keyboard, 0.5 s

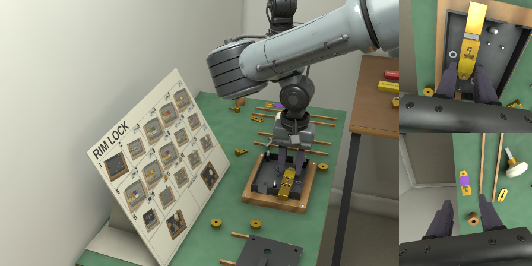R 235 700 1529, 0 100 0, -16 0 -99, 45. L 216 772 1103, 0 100 0, -95 0 32, 31. Base. Camera 826, -1 52 86, 100 2 0

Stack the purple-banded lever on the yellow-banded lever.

R> a11 f66 w2 L> a11 r70 s38 z9
